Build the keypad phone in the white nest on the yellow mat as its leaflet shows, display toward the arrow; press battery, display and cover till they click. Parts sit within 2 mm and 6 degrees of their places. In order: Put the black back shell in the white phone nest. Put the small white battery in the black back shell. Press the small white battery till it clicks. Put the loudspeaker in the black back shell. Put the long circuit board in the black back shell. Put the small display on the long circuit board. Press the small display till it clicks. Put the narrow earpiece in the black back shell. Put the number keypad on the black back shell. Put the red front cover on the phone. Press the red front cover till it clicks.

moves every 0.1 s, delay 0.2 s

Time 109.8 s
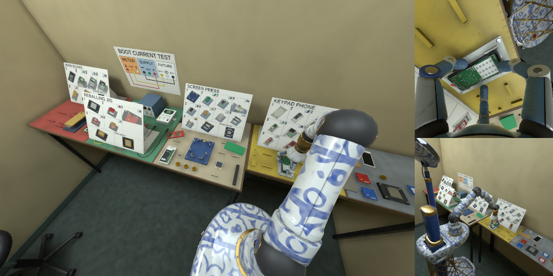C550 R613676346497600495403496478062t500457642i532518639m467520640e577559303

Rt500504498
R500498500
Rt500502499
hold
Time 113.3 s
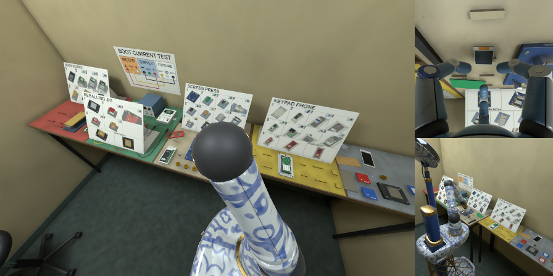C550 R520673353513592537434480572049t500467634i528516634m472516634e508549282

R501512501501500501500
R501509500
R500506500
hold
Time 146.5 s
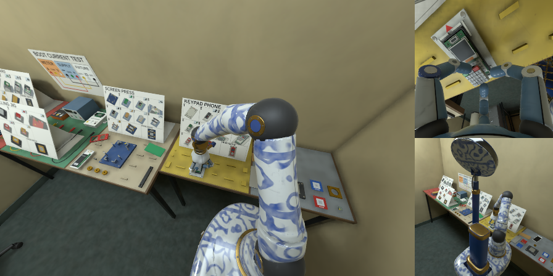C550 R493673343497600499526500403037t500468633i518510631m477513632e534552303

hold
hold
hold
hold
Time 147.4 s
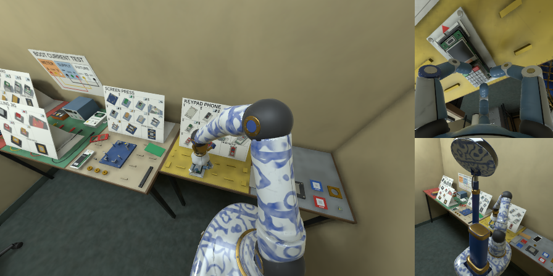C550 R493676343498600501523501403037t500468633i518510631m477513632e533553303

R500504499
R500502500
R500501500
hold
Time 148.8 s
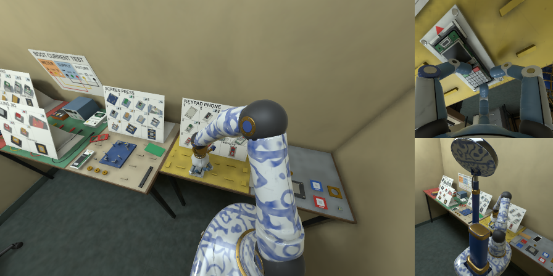C550 R493679343498600501522501402037t500469632i518510631m477514632e531555305

Rt500497504m497502500
R500498500t500497503i502501500m498501500
R500496500t500497502
R500494500t500496501
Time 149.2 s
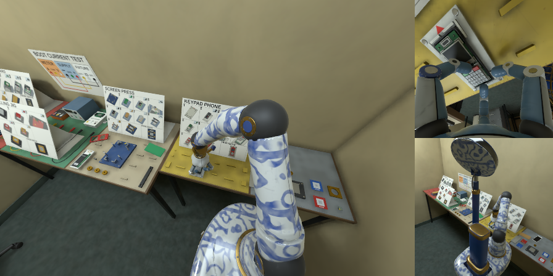C550 R493678343498600501522501402040t500468634i520512631m475515632e531554304

R500493500t500498500i502501500m498501501
R500495500t500501498i506504502
Rt500503498i507504503
Rt500503498
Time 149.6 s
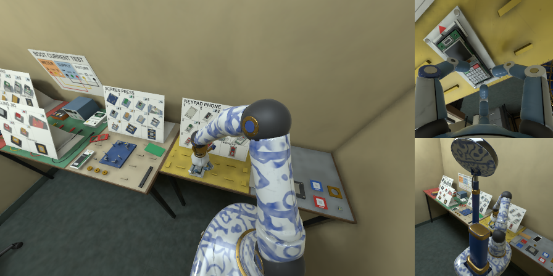C550 R493676343498600501522501402045t500464636i521512631m473515632e532553303

hold
R500499500t500499501i503501503m498501503
R500492500t500495505i505503506m495503507
R500486500t500496504
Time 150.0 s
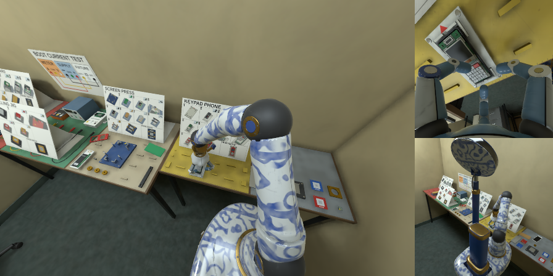C550 R493676343498600501522501402049t500467634i528516634m472516633e532553303

R500486500t500497503
R500489500
R500494500
hold
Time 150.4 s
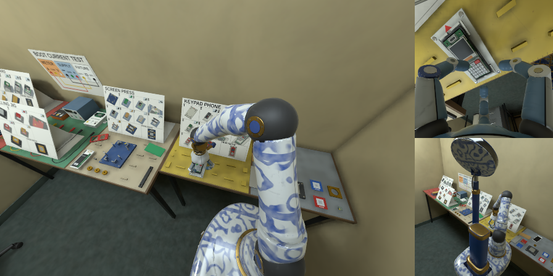C550 R493671343498600501522501402059t500463638i533519639m467519640e533551301

hold
Rt500499501
hold
B499502500
B498506500
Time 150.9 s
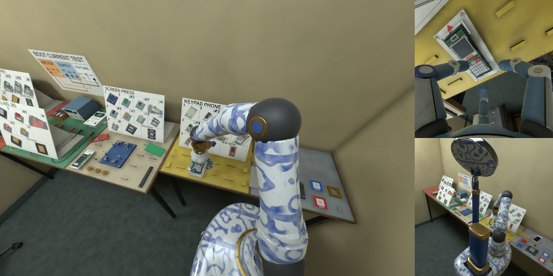C550 R493670343498600501522501402060t500463639i533519639m467519640e534550300

B496510500
B494514500
B492518500
B490522500
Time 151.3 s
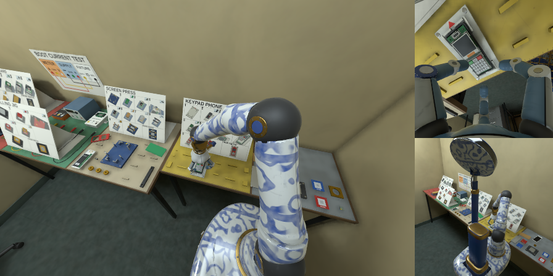C550 R493670343498600501522501402060t500462640i533519639m467519640e534550300

B489526500
B488529500
B487532500
B485535500
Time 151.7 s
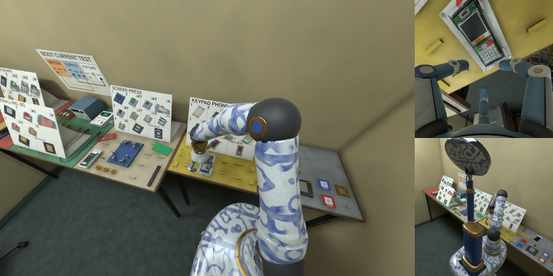C550 R493670343498600501522501402060t500462640i533519639m467519640e533550300

B484538499
B483539499
B483540500
B482541500
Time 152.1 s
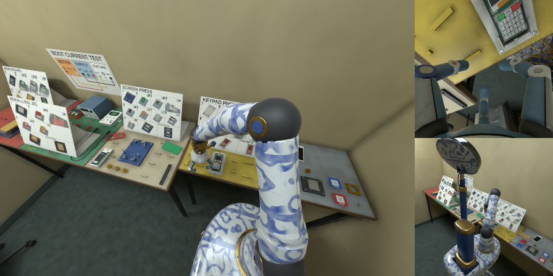C550 R493670343498600501522501402060t500462640i533519639m467519640e531550300

B482542500
B482542500
B483542500
B483540500
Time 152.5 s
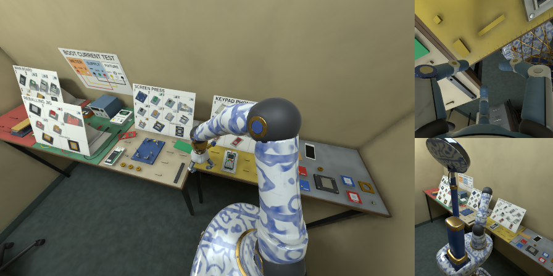C550 R493670343498600501522501402060t500462640i533519639m467519640e533550300

B483539500
B484538500
B485535499
B486533499
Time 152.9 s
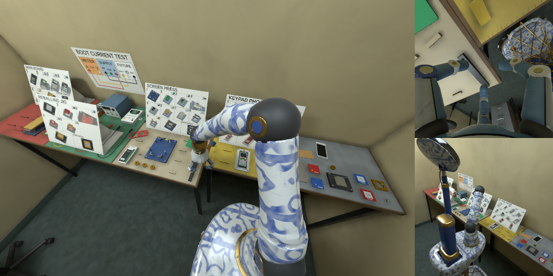C550 R493670343498600501522501402060t500462640i533519639m467519640e534550300

B487530500
B489527500
B490523500
B492519500
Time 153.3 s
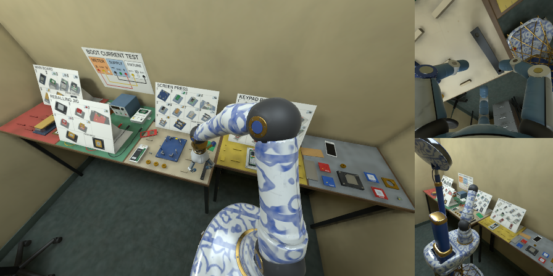C550 R493670343499600501522501402060t500462640i533519639m467519640e534550300

B493516500
B495512500
B497507500
hold
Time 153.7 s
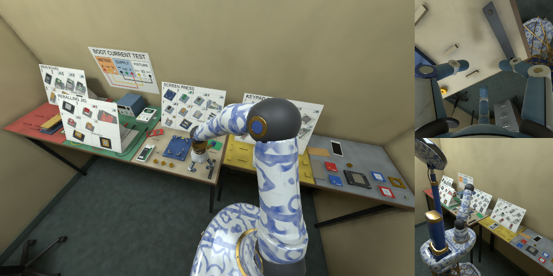C550 R493670343498600501522501402060t500462640i533519639m467519640e534550300

B500504500
B501509500
B501516500
B501522500
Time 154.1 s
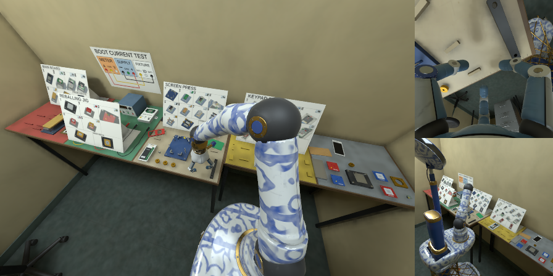C550 R493670343498600501522501402060t500462640i533519639m467519640e533550300

B501528500
B502533501
B502539501
B502543500
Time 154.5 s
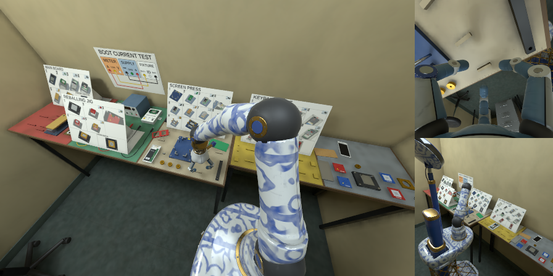C550 R493670343498600501522501402060t500462640i533519639m467519640e534550300

B502547500
B503549500
B503550500
B503552501
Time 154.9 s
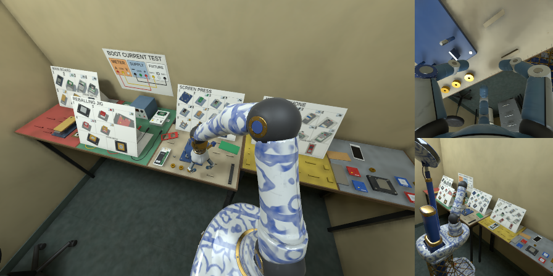C550 R493670343498600501522501402060t500462640i533519639m467519640e533550300

B502552501
B502552500
B503549500
B503546501
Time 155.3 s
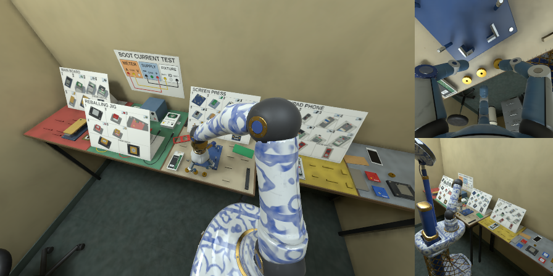C550 R493670343498600501522501402060t500462640i533519639m467519640e531550301

B502543501
B502539500
B502534500
B501528500
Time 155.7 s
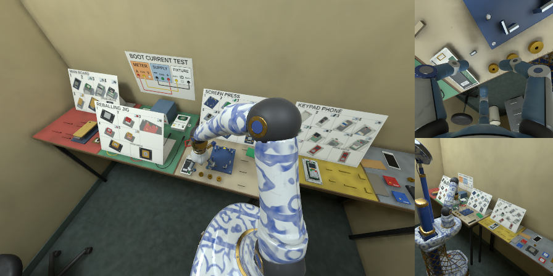C550 R493670343498600501522501402060t500462640i533519639m467519640e532550301

B501522500
B501516500
B500510500
hold
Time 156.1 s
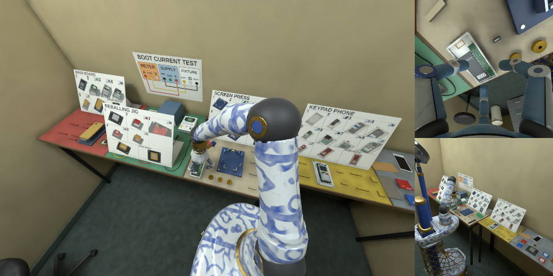C550 R493670343499600501522501402060t500462640i533519639m467519640e534550300

hold
hold
hold
hold
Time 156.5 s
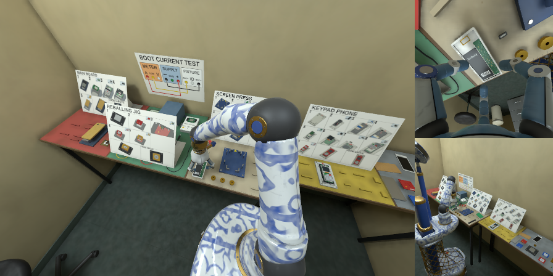C550 R493670343498600501522501402060t500462640i533519639m467519640e533550300

hold
R500500508500503500500
R499500518500506501500
R499500530499510501500
